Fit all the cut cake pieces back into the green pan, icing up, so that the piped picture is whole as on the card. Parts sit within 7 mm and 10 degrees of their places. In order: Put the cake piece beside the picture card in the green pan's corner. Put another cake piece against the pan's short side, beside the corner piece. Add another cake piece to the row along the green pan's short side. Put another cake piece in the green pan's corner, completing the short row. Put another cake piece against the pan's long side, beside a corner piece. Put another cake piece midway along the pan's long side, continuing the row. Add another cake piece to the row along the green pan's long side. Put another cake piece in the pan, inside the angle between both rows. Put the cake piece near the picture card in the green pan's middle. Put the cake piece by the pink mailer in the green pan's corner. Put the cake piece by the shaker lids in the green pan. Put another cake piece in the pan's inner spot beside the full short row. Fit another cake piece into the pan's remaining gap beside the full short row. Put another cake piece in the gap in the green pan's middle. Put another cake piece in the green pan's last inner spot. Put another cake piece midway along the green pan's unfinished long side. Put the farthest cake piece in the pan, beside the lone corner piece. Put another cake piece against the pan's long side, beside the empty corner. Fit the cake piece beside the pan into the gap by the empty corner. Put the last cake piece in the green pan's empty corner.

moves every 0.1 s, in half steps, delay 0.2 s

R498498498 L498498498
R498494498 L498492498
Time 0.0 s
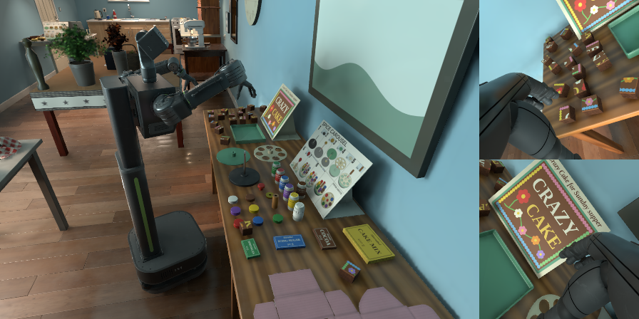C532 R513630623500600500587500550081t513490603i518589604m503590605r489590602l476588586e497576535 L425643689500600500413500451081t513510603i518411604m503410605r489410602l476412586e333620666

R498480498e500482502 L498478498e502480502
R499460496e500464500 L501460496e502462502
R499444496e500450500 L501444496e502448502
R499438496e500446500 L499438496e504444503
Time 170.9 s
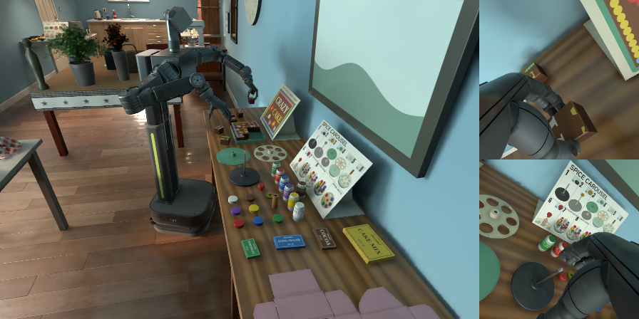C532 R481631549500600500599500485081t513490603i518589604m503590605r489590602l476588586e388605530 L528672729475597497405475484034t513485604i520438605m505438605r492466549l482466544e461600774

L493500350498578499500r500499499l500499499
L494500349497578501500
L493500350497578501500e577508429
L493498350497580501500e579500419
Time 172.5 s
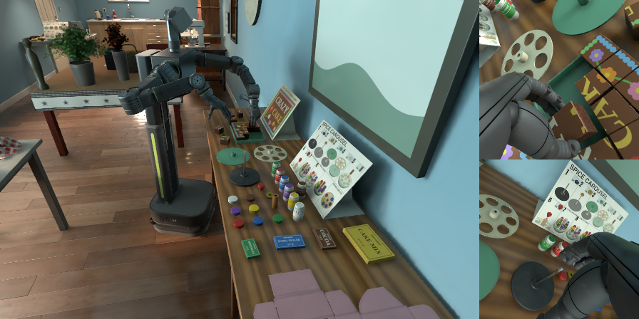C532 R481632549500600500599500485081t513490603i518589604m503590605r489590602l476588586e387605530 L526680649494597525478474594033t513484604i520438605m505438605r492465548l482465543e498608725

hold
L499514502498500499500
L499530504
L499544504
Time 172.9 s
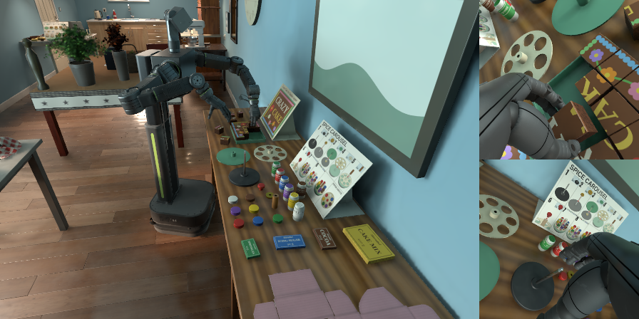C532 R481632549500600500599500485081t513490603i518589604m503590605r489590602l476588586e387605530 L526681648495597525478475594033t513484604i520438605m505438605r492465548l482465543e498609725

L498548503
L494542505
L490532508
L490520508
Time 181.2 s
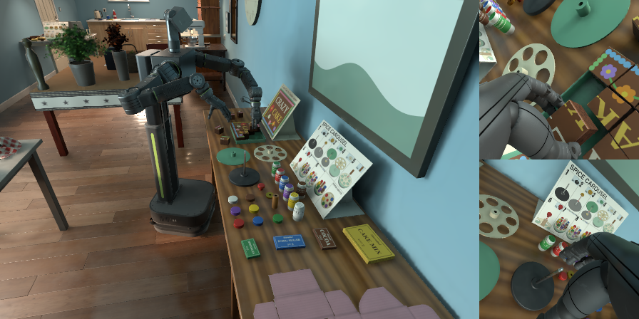C532 R481632549500600500599500485081t513490603i518589604m503590605r489590602l476588586e387605530 L528680638496597525486475596038t512487604i520436606m505436605r492466548l482466544e499610715

L497514501
L498532499
L498546499
L499550502
L494542505
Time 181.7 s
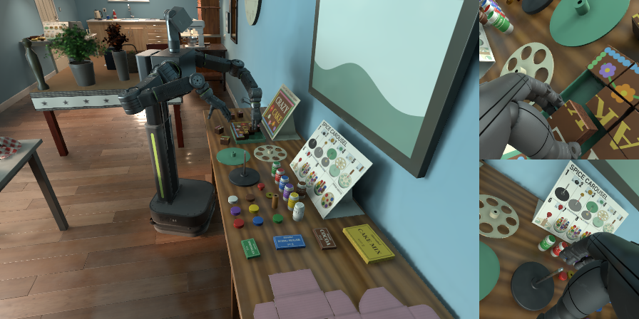C532 R481632549500600500599500485081t513490603i518589604m503590605r489590602l476588586e387605530 L528684638496597525486474596038t512487604i520436606m505436605r492466548l482466544e499613713

L490532508
L490518508
L492510504499498497500
hold
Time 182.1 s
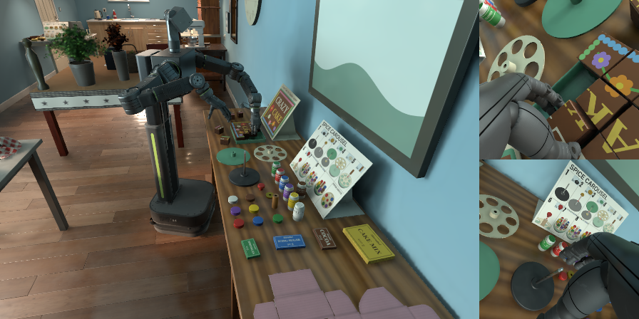C532 R481632549500600500599500485081t513490603i518589604m503590605r489590602l476588586e387605530 L527691639496597525486474596038t512487604i520436606m505436605r492466548l482466544e498617713

hold
hold
hold
hold
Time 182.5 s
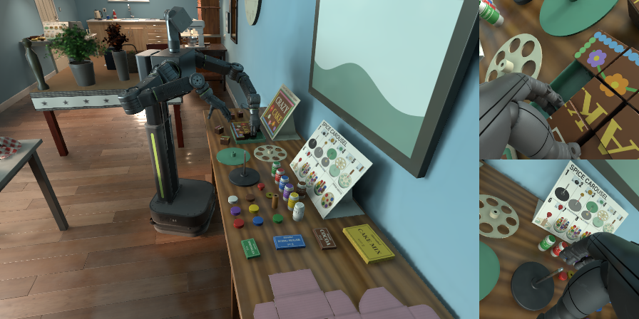C532 R481632549500600500599500485081t513490603i518589604m503590605r489590602l476588586e387605530 L526692639497597525485474596038t512487604i520437606m505437605r492466548l482466544e498617713

Lt501496500i500502500m500501500
L499498502t500501500i500501500m500501500
L498492499i500499500m500499500
L499486497t500502500i500498500m500498500
L499472502t500502500i500497500m500497500e505482503
L498458511t500503500i500497500m500497500e507472512
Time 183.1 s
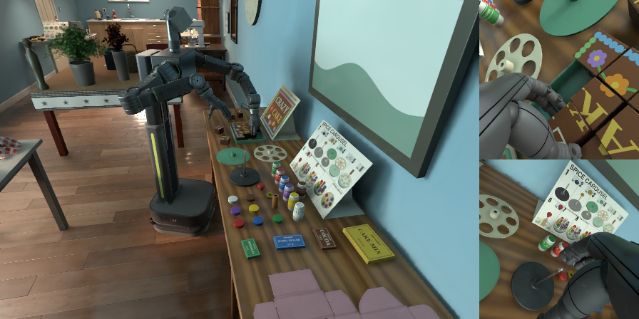C532 R481632549500600500599500485081t513490603i518589604m503590605r489590602l476588586e387605530 L526691638497597525485475596041t512489604i520435606m505435605r492466548l482466544e498616713

L495436525t500506500i500492500m500493500r500500502l500500501e506460533
L489424545499498502500t501505500r500502502l500501503e503456553
L483436575499496502500r500500505e494458580
L476458602499494502500
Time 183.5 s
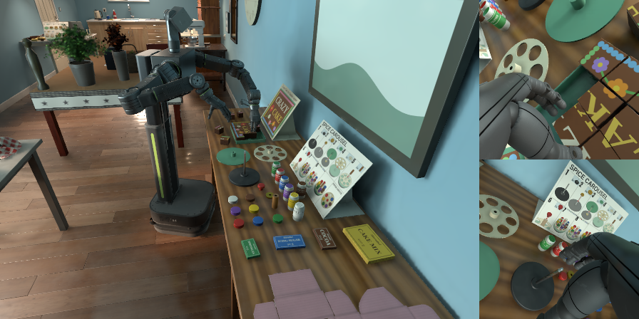C532 R481632549500600500599500485081t513490603i518589604m503590605r489590602l476588586e387605530 L526680643497597525484475596053t512494604i520428606m505428605r492467550l482467546e499610719

L473482625501494503500r500500503l500500501
L471494632501492503500r500500502l500500501
L470498637502492501500r500500502l500500501
L470500637502492501500l500500501
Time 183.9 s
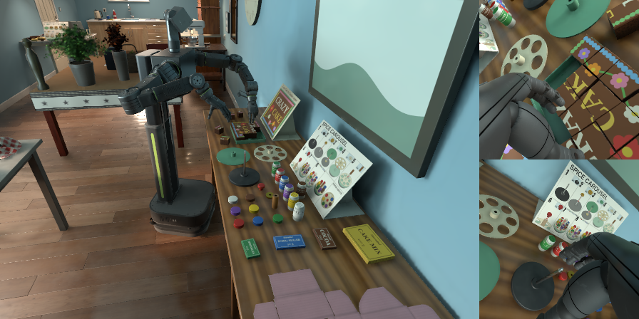C532 R481632549500600500599500485081t513490603i518589604m503590605r489590602l476588586e387605530 L522677661496597524481475595055t513495604i520427606m505428605r492467554l482467547e494606738

L469500638502492501500l501500502e431486605
L469500638501492503500e425482599
L469500638499492502500
L469502638499492502500l500500501
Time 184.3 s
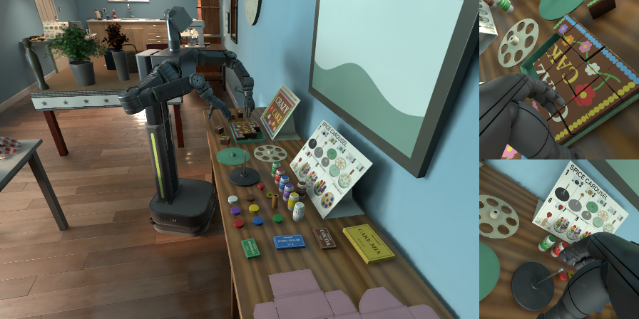C532 R481631549500600500599500485081t513490603i518589604m503590605r489590602l476588586e387605530 L517676684495597524476475594055t513495604i520427606m505428605r492466555l482467549e482603757

L469510638502492501500
L468520636502492501500
L470534630502494501500
L475542616502494501500
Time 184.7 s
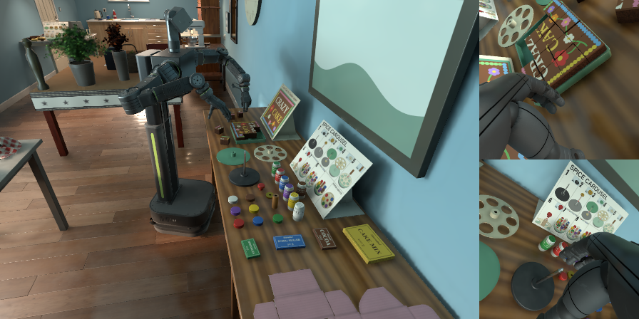C532 R481631549500600500599500485081t513490603i518589604m503590605r489590602l476588586e387605530 L512678708493597523472476593055t513495604i520427606m505428605r492466555l482467550e466602772

L480542590
L486534560502496501500
L491520530
hold
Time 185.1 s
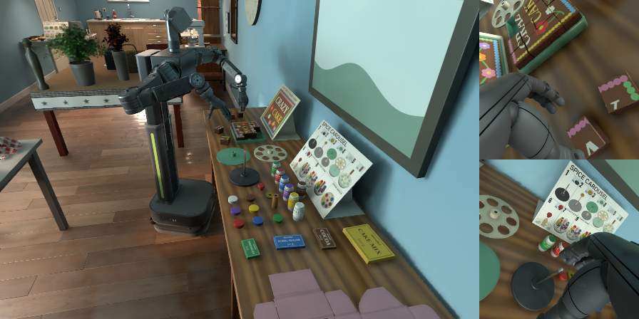C532 R481631549500600500599500485081t513490603i518589604m503590605r489590602l476588586e388605530 L508685724492597523470475592055t513495604i520427606m505428605r492466555l482467550e456602777

L498502503
hold
hold
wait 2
L499498497
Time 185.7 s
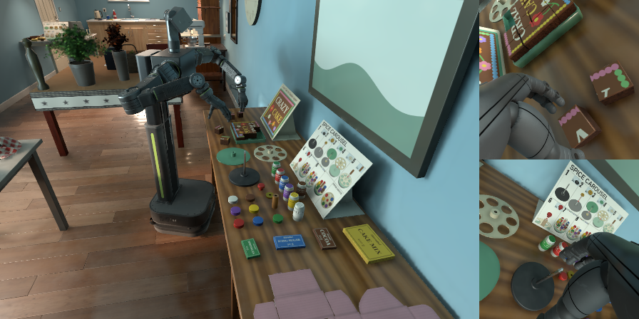C532 R481631549500600500599500485081t513490603i518589604m503590605r489590602l476588586e388605530 L507686726492597524469475592055t513495604i520427606m505428605r492466555l482467550e455602777

hold
hold
L498498499
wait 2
L496518499
L494538498
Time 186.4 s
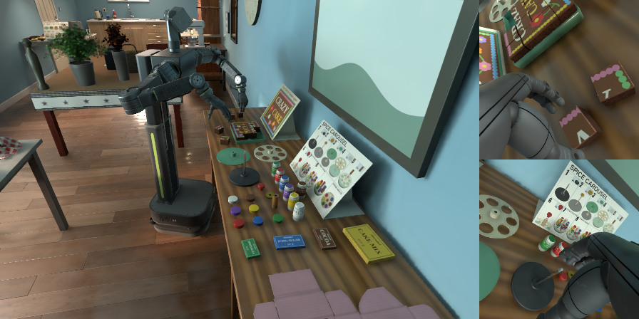C532 R481631549500600500599500485081t513490603i518589604m503590605r489590602l476588586e388605530 L508686726492597524469475592055t513495604i520427606m505428605r492466555l482467550e455602777

L496546499499500497500
L497540501
L497524501
L497510501500500500500
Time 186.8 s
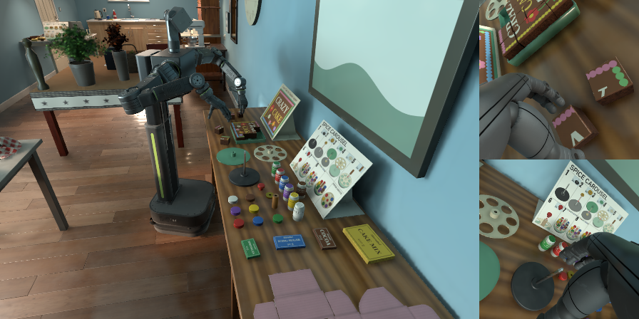C532 R481631549500600500599500485081t513490603i518589604m503590605r489590602l476588586e388605530 L507692725492597524469475592055t513495604i520427606m505428605r492466555l482467550e457605776

hold
hold
hold
Lt500494500i500503499m501505500
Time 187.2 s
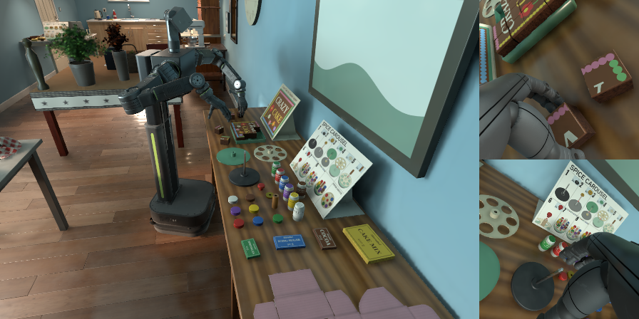C532 R481631549500600500599500485081t513490603i518589604m503590605r489590602l476588586e388605530 L507694725492597523469475592055t513495604i520427606m505428605r492466555l482467550e458605776

hold
Lt500494500i500504500m500505500
Lt500495500i500506500m500505500
Lt500496500m500505500
Lt500496500i500505500m500505500
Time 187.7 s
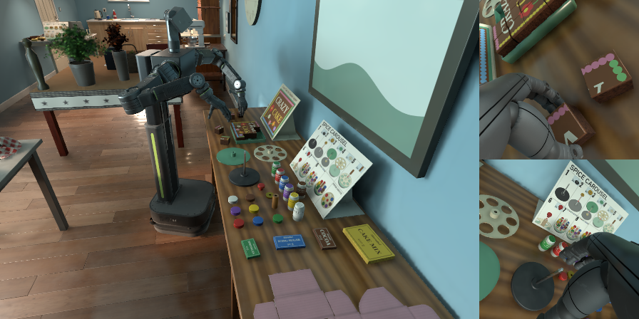C532 R481631549500600500599500485081t513490603i518589604m503590605r489590602l476588586e388605530 L507694725492597523469475592044t513489604i520431605m505433605r492466555l482467550e458605776

Lt500501500i500505500m500499500
Lt500496500i500501500m500502499
Lt500491499i500502500m500504499r500500498l500500498
Lt501490499
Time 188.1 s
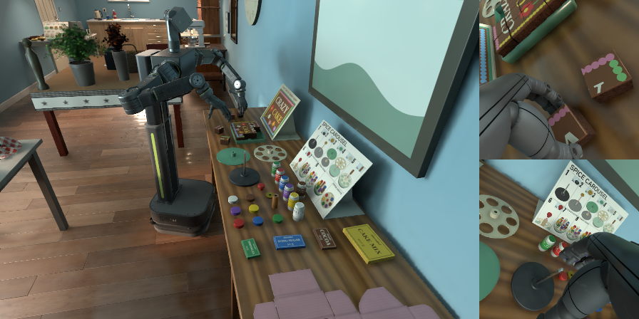C532 R481631549500600500599500485081t513490603i518589604m503590605r489590602l476588586e388605530 L507694725492597523469475592041t513489604i520435605m505435605r492466555l482467550e458605776

L497488501t501491499i499504499m500505499r500500497l501500498
L497466501i499505499l501500498
L499436497500498500500t500492499m500506499r500500498
L504406491500494500500i500504500m500505499r500500498l500500498
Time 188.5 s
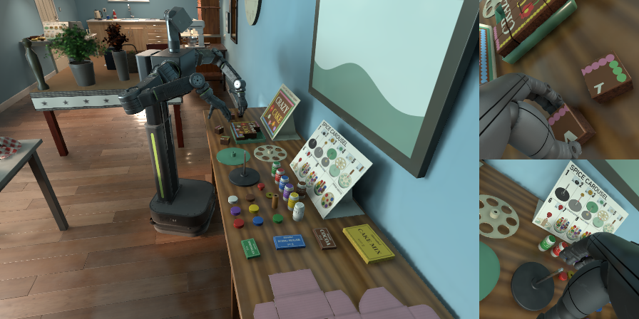C532 R481632549500600500599500485081t513490603i518589604m503590605r489590602l476588586e388605530 L507691725492597524469475592038t513486604i520436605m506436605r492466552l483467547e457604776

L511396469500482500500e494472505
L523406441500468500500r500500498l500500498
L536432411500450500500
L547464384499436502500
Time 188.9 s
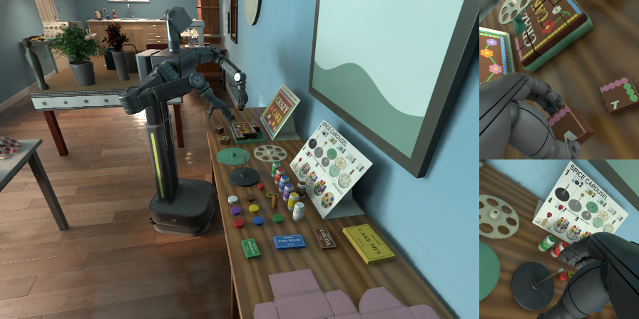C532 R480631549500600500599500485081t513490603i518589604m503590605r489590602l476588586e388605530 L509676721490597523460475588036t513486604i520436605m506437605r492467551l482467546e455600778

L554484367499426502500t500492499i500504499m499505499r499499498l500499499
L556494357499422502500
L557498355498420499500e616514400
L557498355499420497500
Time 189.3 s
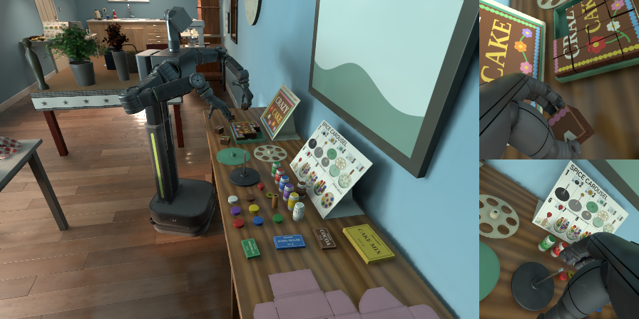C532 R481632549500600500599500485081t513490603i518589604m503590605r489590602l476588586e388605530 L518672699480597517429474565036t513485604i520437605m505437605r492466549l482466544e471601768

L556502357499418497500t501492499m500504499r500499499l500499499
L555510356499418497500
L551524361498422499500e578524343
L547536370498428499500e564506338
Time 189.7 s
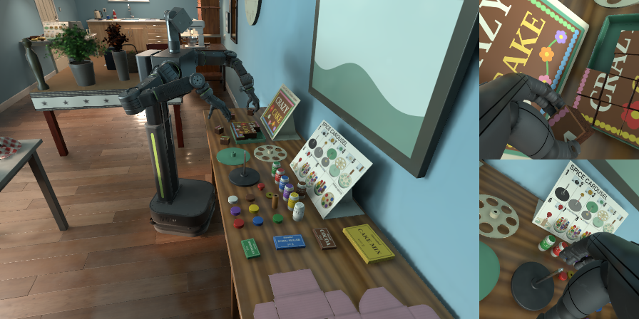C532 R481631549500600500599500485081t513490603i518589604m503590605r489590602l476588586e388606530 L528672674475597506406474524035t513485604i520437605m505437605r491465548l482465544e490605746

L540538392499440497500e545498356
L528532423501456496500e525504391
L516522455499472497500e512512429
L506512480e505506465
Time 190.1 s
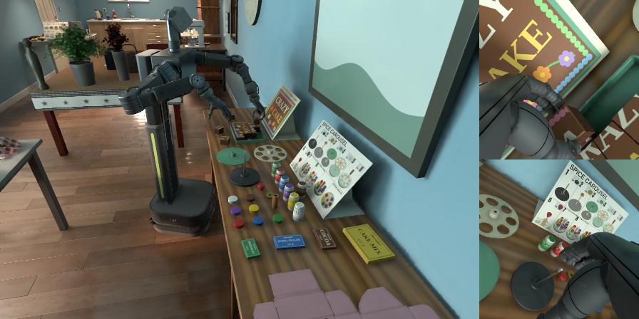C532 R481632549500600500599500485081t513490603i518589604m503590605r489590602l476588586e387605530 L536679653475597496404475486035t513485604i520437605m505437605r492465548l482465543e499606721

L502506497e501504488
hold
hold
hold
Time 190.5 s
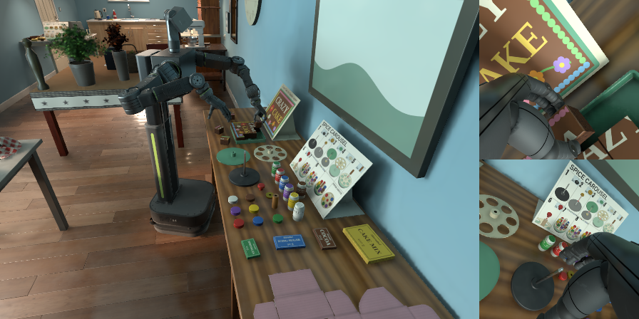C532 R481632549500600500599500485081t513490603i518589604m503590605r489590602l476588586e387605530 L537680651475597495405475482035t513485604i520437605m505437605r492465548l482465543e499607717

hold
hold
L499498504
hold
hold
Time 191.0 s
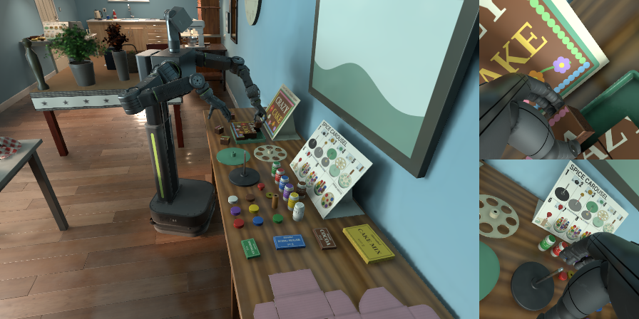C532 R481632549500600500599500485081t513490603i518589604m503590605r489590602l476588586e387605530 L537680651476597495405475482035t513485604i520437605m505437605r492465548l482465543e499607717

L498498503
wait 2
L501516503500502500500
L502530501502504501500
L498536499
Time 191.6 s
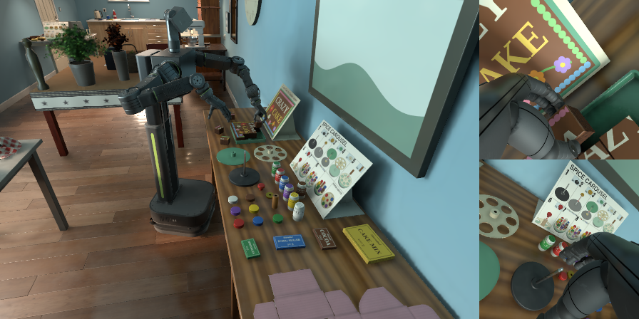C532 R481632549500600500599500485081t513490603i518589604m503590605r489590602l476588586e387605530 L537680652476597495405475482035t513485604i520437605m505437605r492465548l482465543e499607717

L493530500
L492520502
L492514502499500497500
L496516502
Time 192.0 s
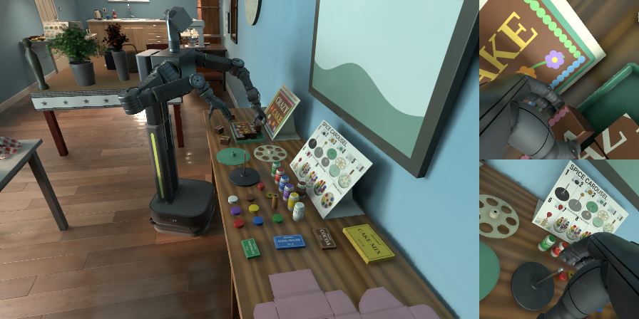C532 R481632549500600500599500485081t513490603i518589604m503590605r489590602l476588586e387605530 L537686651475597496405475484035t513485604i520437605m505437605r492465548l482465543e499610716

L498520503
L499522504
L497520508
L497514508
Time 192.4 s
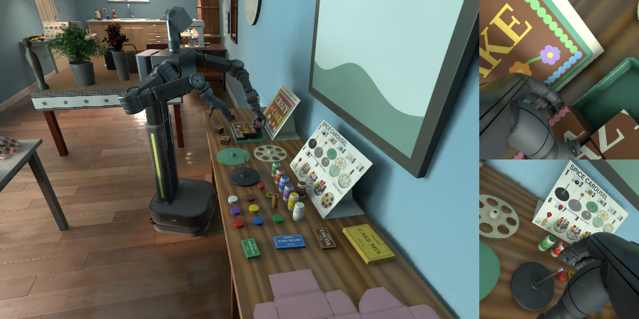C532 R481632549500600500599500485081t513490603i518589604m503590605r489590602l476588586e387605530 L537689651476597496404475484035t513485604i520437605m505437605r492465548l482465543e499612715

L497508508
hold
hold
hold
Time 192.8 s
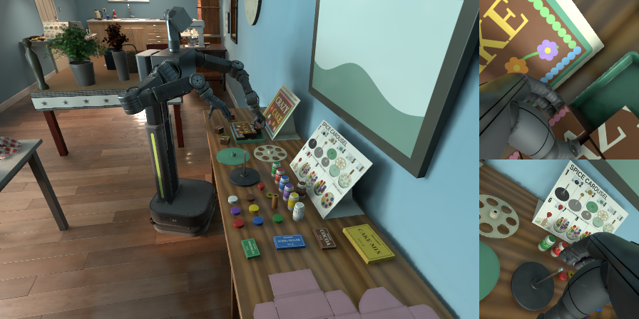C532 R480632549500600500599500485081t513490603i518589604m503590605r489590602l476588586e387605530 L536691652476597496404475484035t513485604i520437605m505437605r492465548l482465543e498614716

Lt499492499i499504500m501504499r500499500
hold
L499500502500500500500t499494500i499503500m500503500
Lt500498500i500501500m499501500
L501498503t500501500i501499500m499500500r500501500
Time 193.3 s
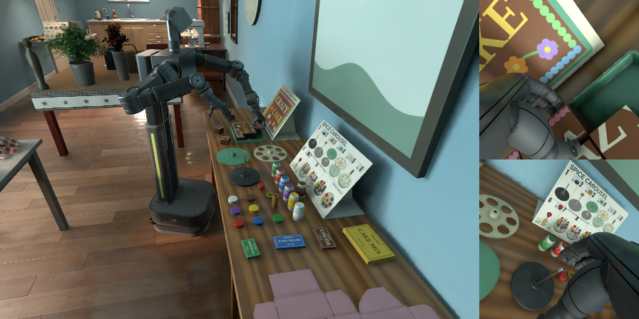C532 R481632549500600500599500485081t513490603i518589604m503590605r489590602l476588586e387605530 L536692652476597496404475484035t513485604i520437605m506437605r492464548l482465543e498614716

L501494503t500501500i501498500m500499500
L502486504t500502500i500498500m500498500
L499472502t500502500i500497500m500497500
L496458507500498500500t500506500i500494500m500493500r500500501l500500501e505472511
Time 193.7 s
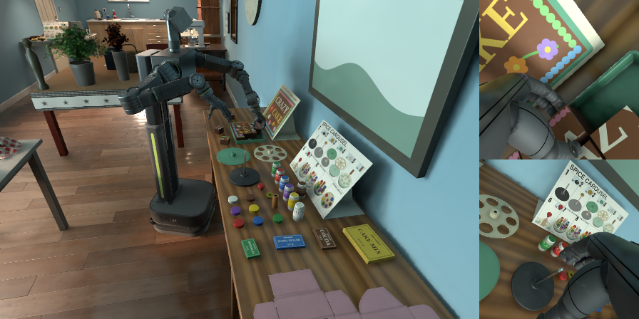C532 R481632549500600500599500485081t513490603i518589604m503590605r489590602l476588586e387605530 L537691652475597496405475484038t513487604i521436605m505436605r492465548l482465543e498613716

L496436524497492501500t500505500r500500503l500501503e504460529
L496420548496482499500r500501503l500501502e501442552
L499432584491468499500r500501506l501502504e493442575
L502458615488456497500e479456599
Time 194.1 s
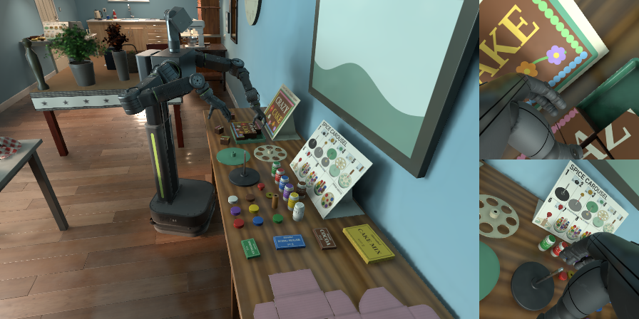C532 R481632549500600500599500485081t513490603i518589604m503590605r489590602l476588586e387605530 L537683654476597495405475481049t513491604i520430605m505430605r492465549l482466545e499607721

L506482637486448495500l500500502e466476610
L509492647487444494500l500500501
L514498650487440494500r500500501l500500502
L517500649488440492500i499499500
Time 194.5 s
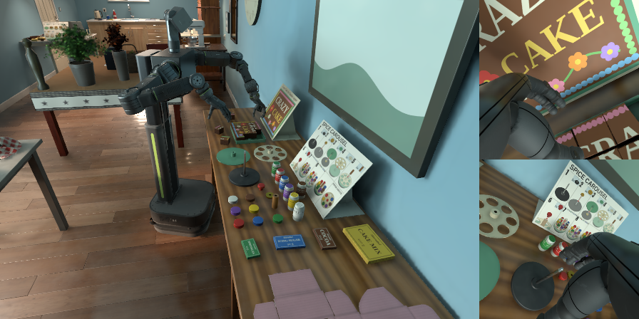C532 R480632549500600500599500485081t513490603i518589604m503590605r489590602l476588586e387606530 L537676673482597482412476459050t513492604i521430605m505429605r492466554l482467548e494601739

L521500647490440490500e445500584
L525500645491440489500e445500574
L530498644492440487500e452496559
L533500641492440487500
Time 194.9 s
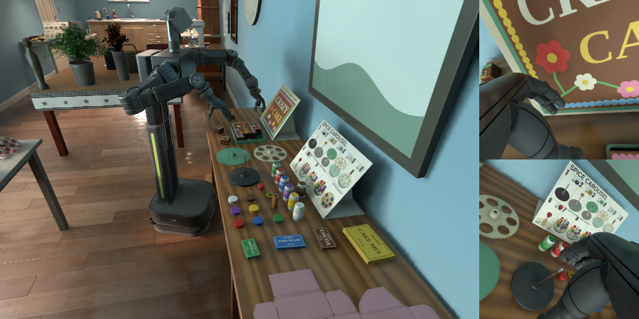C532 R481631549500600500599500485081t513490603i518589604m503590605r489590602l476588586e387605530 L542676701498595469434476429051t513492604i520429605m505429605r492466555l482467550e484602755

L537500638493442486500
L540500636494442484500
L546500635497440483500
L551500631497440483500
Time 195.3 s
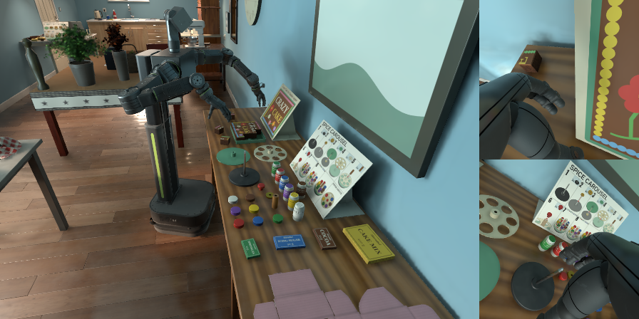C532 R481631549500600500599500485081t513490603i518589604m503590605r489590602l476588586e387605530 L549676726517593467460476411051t513492604i520429605m505429605r492466555l482467550e477602763

L555508629498440484500
L559518627501442484500
L560534618503444485500
L556542606503450485500e541534450
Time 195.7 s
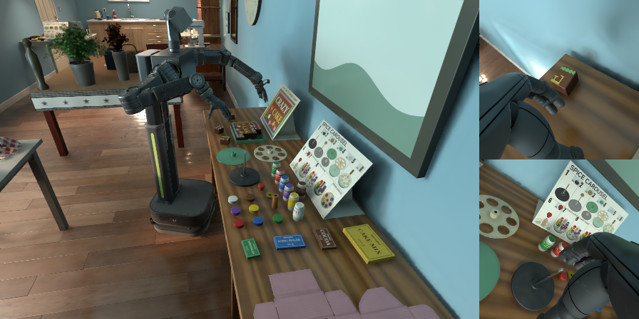C532 R481631549500600500599500485081t513490603i518589604m503590605r489590602l476588586e387605530 L559677749536590475492476403051t513492604i520429605m505429605r492466555l482467550e476605763

L544540578503460488500
L530530552504474491500
L515518527503486495500
L506508509502494497500
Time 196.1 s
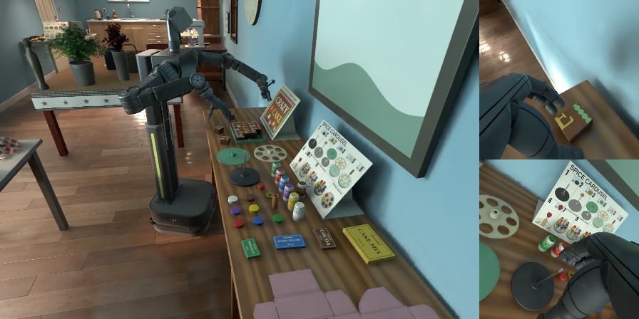C532 R481631549500600500599500485081t513490603i518589604m503590605r489590602l476588586e387605530 L568684765546587486515477404051t513492604i520429605m505429605r492466555l482467550e482610755

hold
L498500499
hold
hold
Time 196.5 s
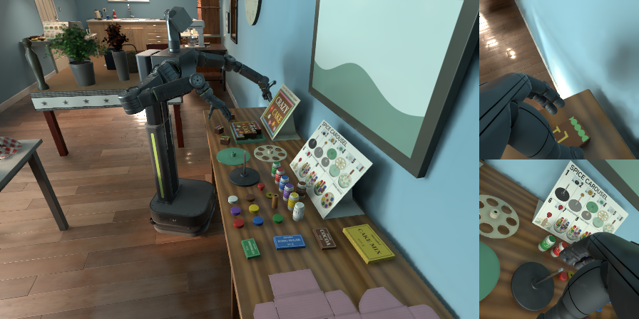C532 R481631549500600500599500485081t513490603i518589604m503590605r489590602l476588586e387605530 L569685766548587489517478404051t513492604i520429605m505429605r492466555l482467550e483611754

hold
hold
L498498496
hold
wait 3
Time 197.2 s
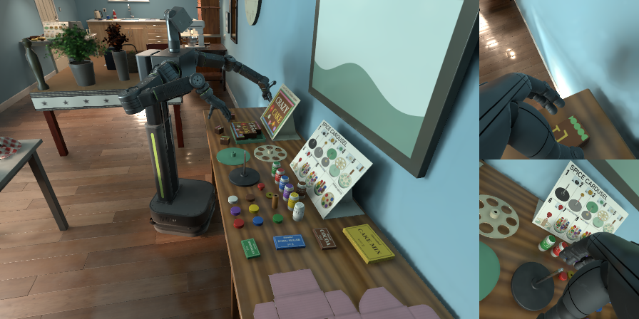C532 R481631549500600500599500485081t513490603i518589604m503590605r489590602l476588586e387605530 L569685766548587489517478404051t513492604i520429605m505429605r492466555l482467550e483611754

L497522501
L497542501
L497550501
L497542501
L498524499
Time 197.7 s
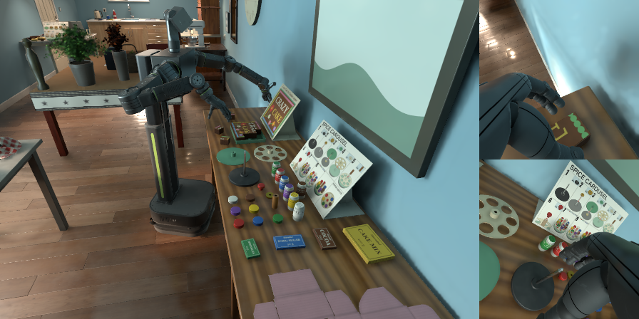C532 R481631549500600500599500485081t513490603i518589604m503590605r489590602l476588586e387605530 L569690765548587488517478404051t513492604i520429605m505429605r492466555l482467550e484615751

L497510501
hold
hold
Lt500497500i500502500m500503500
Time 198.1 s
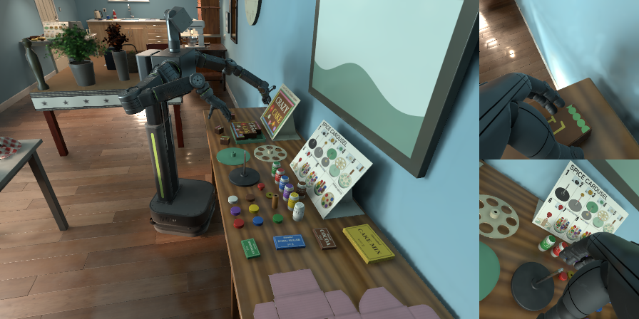C532 R481631549500600500599500485081t513490603i518589604m503590605r489590602l476588586e387605530 L569694766548587489517478404051t513492604i520429605m505429605r492466555l482467550e485617749

Lt500495500i500505500m500505500
Lt500495500m500505500
Lt500495500i500505500m500505500
Lt500496500i500505500m500505500
Lt500496500i500505500m500505500
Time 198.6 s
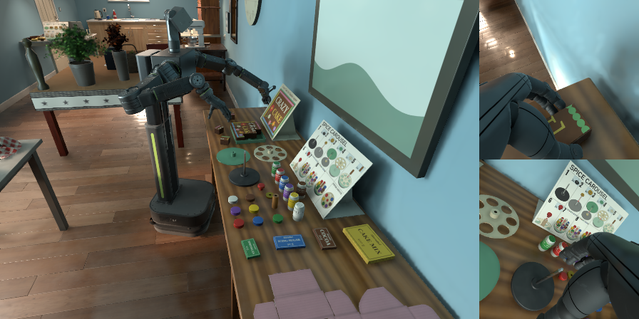C532 R481631549500600500599500485081t513490603i518589604m503590605r489590602l476588586e387605530 L569694766548587489517478404042t513488604i520433605m505434606r492466555l482467550e485617749

Lt500496500i500505500m500506500
Lt500501500i500505500m500500499
Lt500497500i500501500m500502499
Lt500492499i500502500m500503499r500500499l500500499
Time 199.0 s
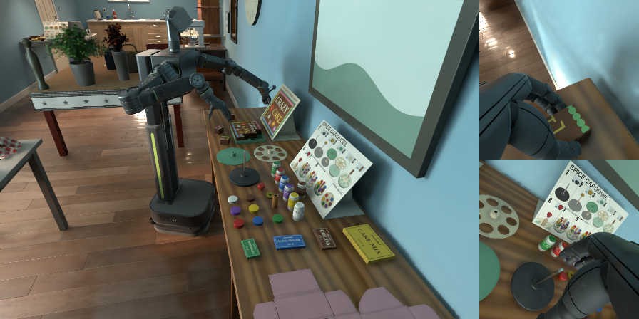C532 R481631549500600500599500485081t513490603i518589604m503590605r489590602l476588586e387605530 L569694766548587489517478404036t513486605i520438606m505438606r492466555l482467550e485617749

L497496501t501489498i500502499m500504499r500500497l501500498
L497476501i500504499m500505499
L497452501i500505499m500506499l501500498
L495418494497502501500t500493499r500500498l500500498
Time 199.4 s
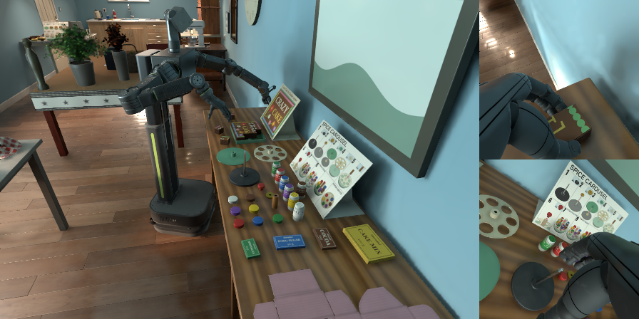C532 R481632549500600500599500485081t513490603i518589604m503590605r489590602l476588586e387605530 L569693766548587489517478404033t513484604i520438605m505438605r492466553l482467548e485616750

L487398487497506501500r500500498l500500498e479440549
L474398463500514500500r500500498l500500498e468436554
L457416439500524500500
L443448410500534500500r500500498l500499498
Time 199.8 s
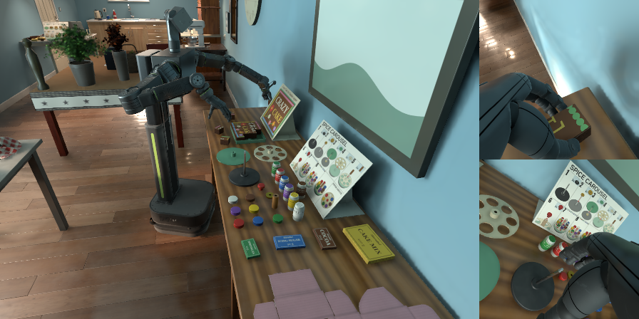C532 R481631549500600500599500485081t513490603i518589604m503590605r489590602l476588586e387605530 L568678763548587486514477404031t513484604i520440605m505440605r492467551l482467546e481607758

L433474392499542502500
L429492380499546502500
L430498375499548502500t501492499i499504499m500505498r500499499l500499499
L431500373499550502500e488496511
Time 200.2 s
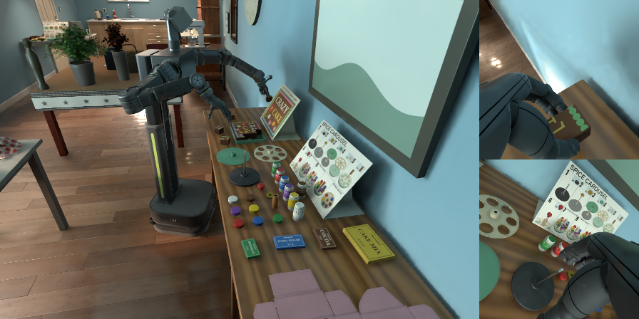C532 R481631549500600500599500485081t513490603i518589604m503590605r489590602l476588586e387605530 L557671745544587477492478403031t513483604i520440605m505440605r492467549l482466544e474603766

L434500373499550502500e499496502
L436500370497550501500e505500496
L439500369497548501500t500492499r499499499e517500485
L442500369497548501500
